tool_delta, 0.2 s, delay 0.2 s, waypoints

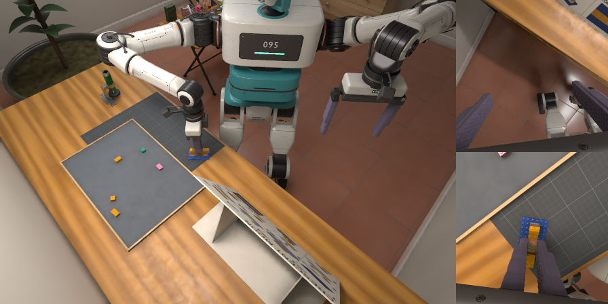R -112 819 640, 0 100 0, -1 0 100, 14. L 328 567 503, 0 100 0, -100 0 7, 128. Base. Camera 1665, 0 80 60, 100 0 0

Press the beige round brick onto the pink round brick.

R500500500500499499513 L502500500500500500500 B500500500
